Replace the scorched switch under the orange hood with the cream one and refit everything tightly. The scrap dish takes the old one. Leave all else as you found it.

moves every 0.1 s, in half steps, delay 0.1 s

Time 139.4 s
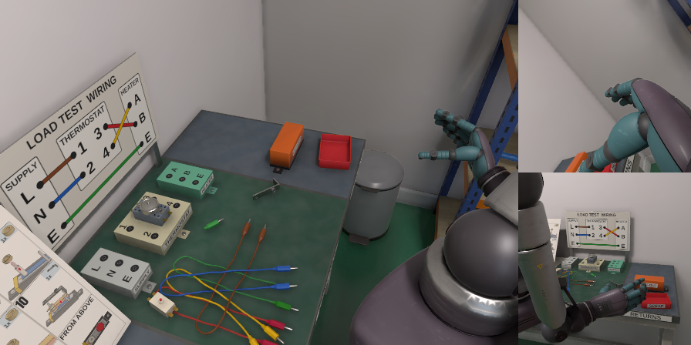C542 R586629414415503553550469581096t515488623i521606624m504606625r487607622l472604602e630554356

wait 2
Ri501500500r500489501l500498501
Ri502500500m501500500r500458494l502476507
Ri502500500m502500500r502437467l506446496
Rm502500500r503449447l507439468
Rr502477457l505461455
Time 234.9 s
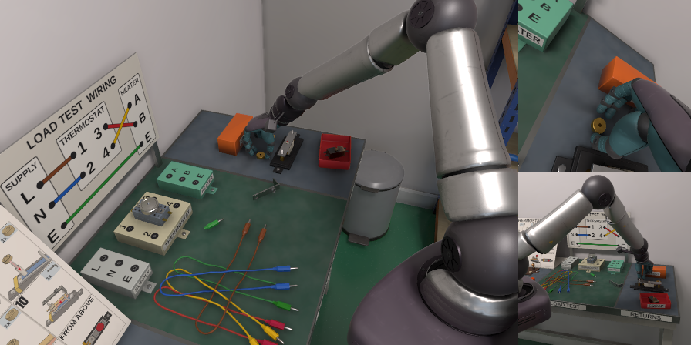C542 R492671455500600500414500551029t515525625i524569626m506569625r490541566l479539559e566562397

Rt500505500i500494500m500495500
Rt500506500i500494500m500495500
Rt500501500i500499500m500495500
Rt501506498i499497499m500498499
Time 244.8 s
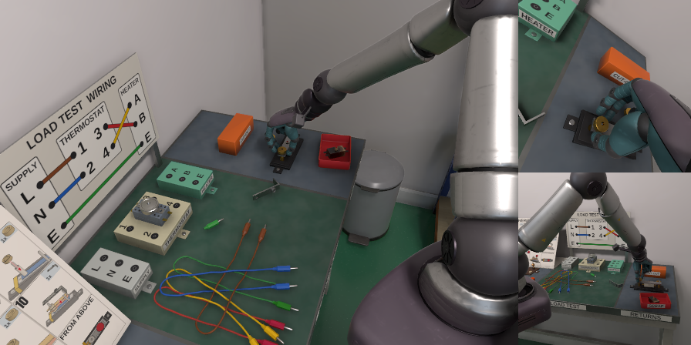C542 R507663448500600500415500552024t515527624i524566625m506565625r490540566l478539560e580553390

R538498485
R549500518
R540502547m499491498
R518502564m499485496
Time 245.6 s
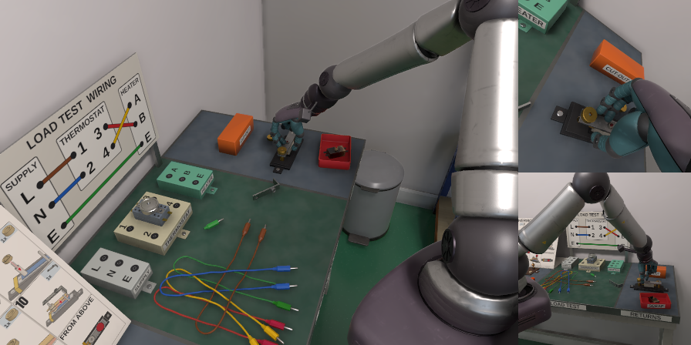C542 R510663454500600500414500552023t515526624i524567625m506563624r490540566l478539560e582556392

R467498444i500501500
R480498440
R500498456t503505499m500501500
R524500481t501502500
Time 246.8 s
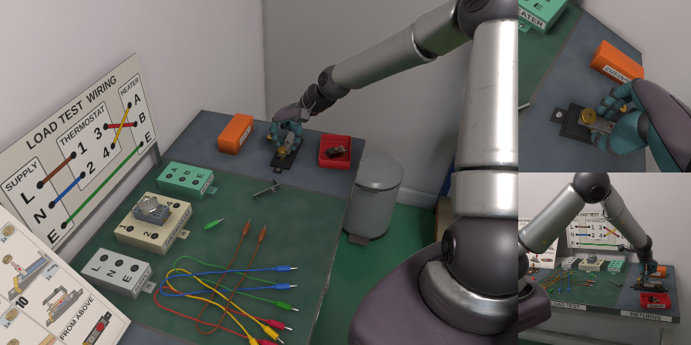C542 R510663454500600500415500552024t515527625i523567625m506566625r490540566l478539560e582556392

R467498444i500501500
R480498440
R498498454t504505499
R524500481
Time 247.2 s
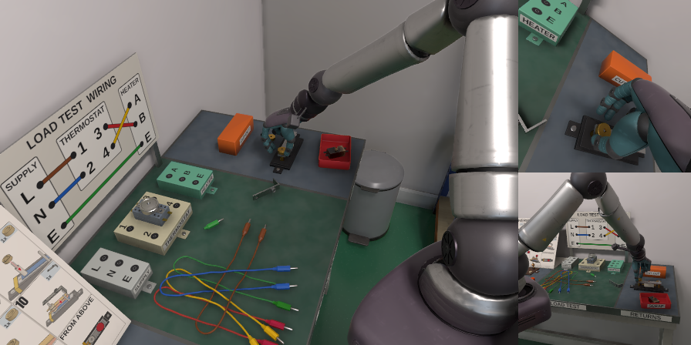C542 R504663447500600500415500552027t514525625i524567625m506566625r490540566l478539560e578552390

R538498511t501500500
R545500539t500499500
R537500554
R526500559m499494498
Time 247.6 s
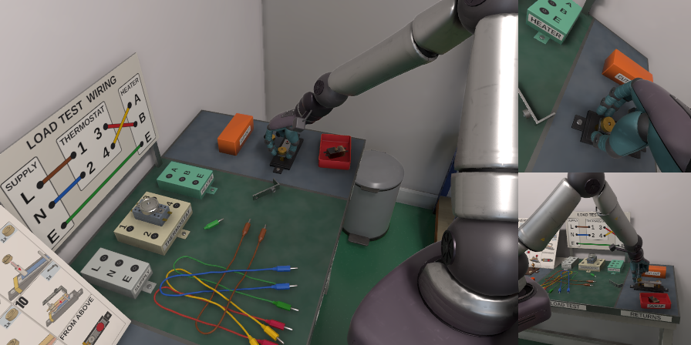C542 R508663446500600500414500552028t515527624i523567625m507572627r490540566l478539560e581552389

R506498544m500495498
R482498518i500495499m500499499
R464498486i500498500m500500501
R459498459m500501501
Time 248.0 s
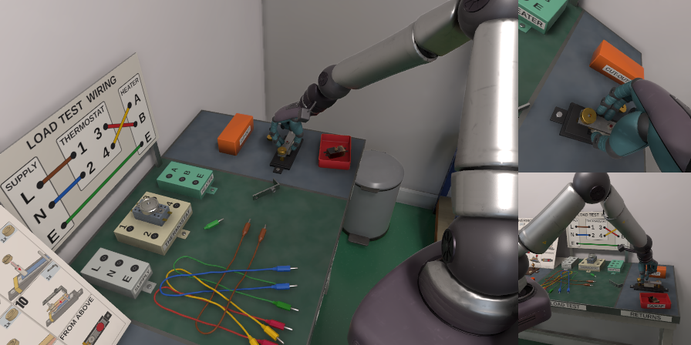C542 R510663454500600500415500552025t515527624i523568625m506566625r490540566l478539560e582556392

R467498444
R480498440i500501500
R498498456t503505500
R524500481t501502500
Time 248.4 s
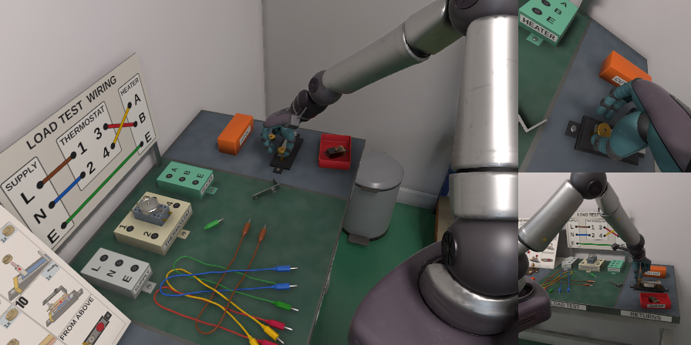C542 R504663447500600500415500552027t514525624i524566625m506567626r490540566l478539560e578552390

R529498508
R520500530
R508500533
R503500526m499496499
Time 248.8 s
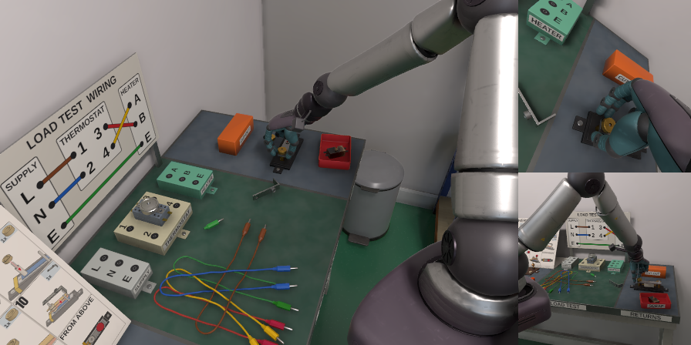C542 R507663445500600500414500552026t515527624i524567625m507569626r490540566l478539560e580552389

hold
Rm500499500
hold
Rm500501500
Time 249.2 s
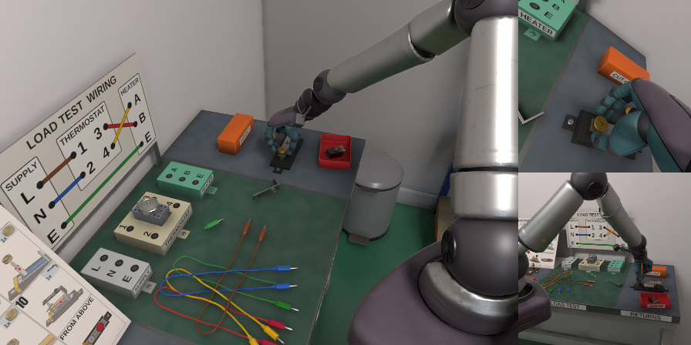C542 R507663449500600500415500552025t515527624i524567625m506566626r490540566l478539560e580554390

R499498496
R494498485
R489498473
R498498472
R512498482
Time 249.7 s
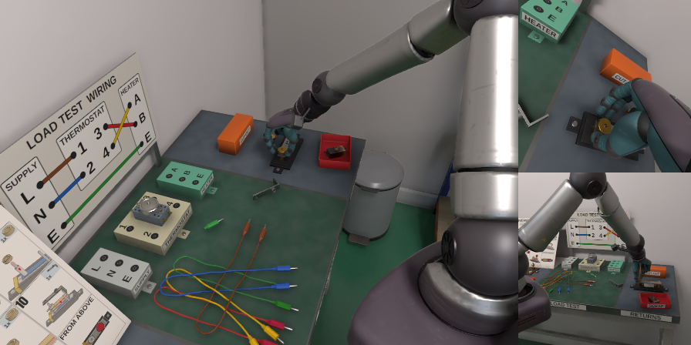C542 R506663447500600500415500552025t515527624i524567625m506567625r490540566l478539560e580553390

R530498510
R537500538
R531500553m500495498
R515500553i500498500m500493498
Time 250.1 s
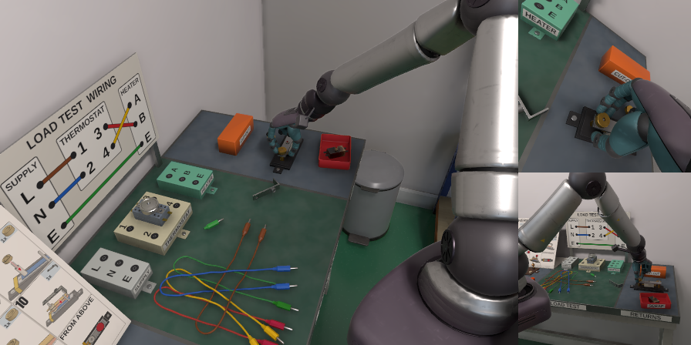C542 R509663448500600500414500552029t515527624i525571626m506570626r490540566l478539560e582553390

R492498531i499494499
R470498504m500500501
R458498471i500499500
R460498451m500501500
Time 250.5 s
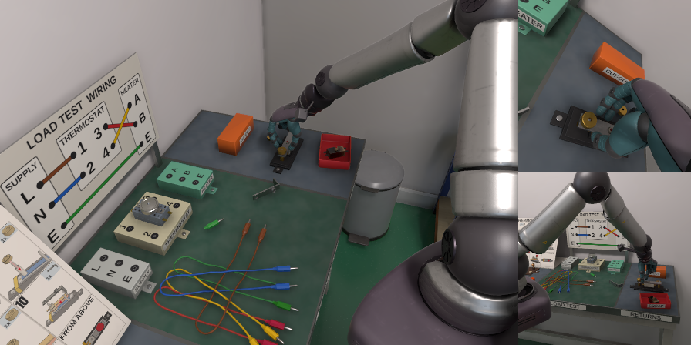C542 R508663453500600500415500552024t515527624i524566625m506566625r490540566l478539560e582556392

R474498441
R489498443
R512498468t503504499
R531500494t501501500
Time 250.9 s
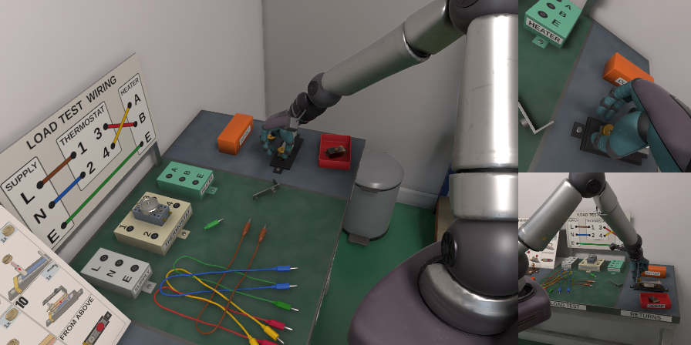C542 R504663444500600500415500552025t515526624i524566625m506567625r490540566l478539560e578552389

R541500525
R542500547t499500500
R534500560
R517500554m499493499
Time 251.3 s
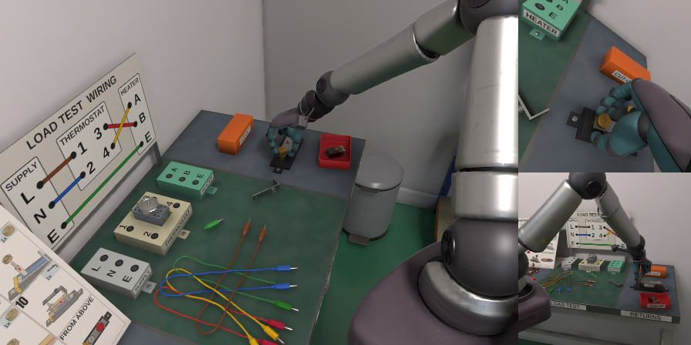C542 R509663448500600500414500552028t515527624i525570626m507570626r490540566l478539560e582553390

R494498531i498495499m500498500
R470498504
R458498471
R460498453
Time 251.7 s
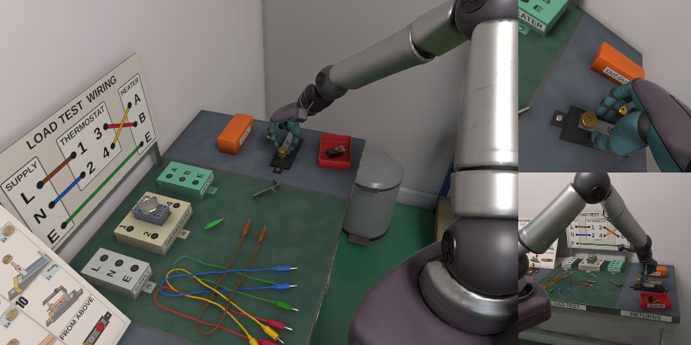C542 R509663454500600500415500552024t515527624i523566625m506566625r490540566l478539560e582556392

R472498457i500501500
R483498476t504503500
R506498513t504505500
R525500539t502505500
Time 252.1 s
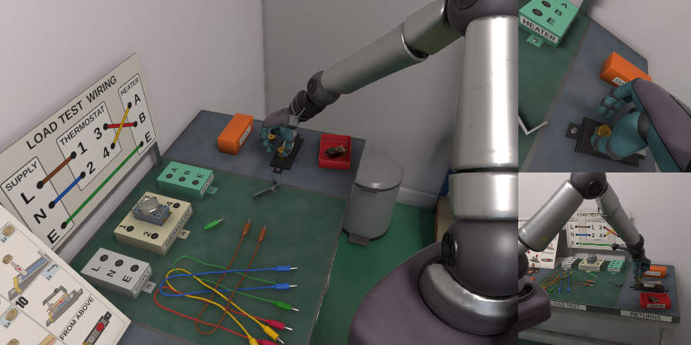C542 R504663448500600500415500552028t515524625i523567625m506566625r490540566l478539560e577553390

R540498543t501506499
R542498533t498507499
R520498497t498508498
R496498466t498501500
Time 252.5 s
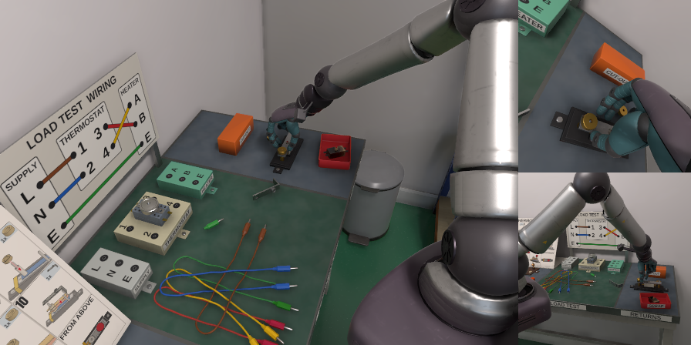C542 R508663453500600500415500552024t517527624i523567625m506566625r490540566l478539560e581556392

R481498462t499498500
R487498475
hold
hold
